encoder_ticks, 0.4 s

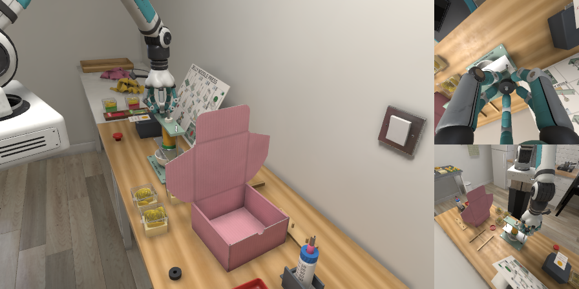R joints -21 41 97 1 42 33, 584 201 204, 0 1 -100, 97 -23 0, 38, tips 0 -27 146, 26 -8 146, 16 22 146, -16 21 146, -26 -8 146. Torso joints 822. Base. Camera 1 -688 606, 62 63 -46, 72 -69 3
1813,2511,3156,2055,2525,2429,38,0,-27,146,26,-8,146,16,22,146,-16,21,146,-26,-8,146,822,0,0,2048

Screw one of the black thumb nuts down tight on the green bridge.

1812,2513,3152,2052,2529,1873,38,0,-27,146,26,-8,147,16,22,147,-16,22,147,-26,-8,147,822,0,0,2048
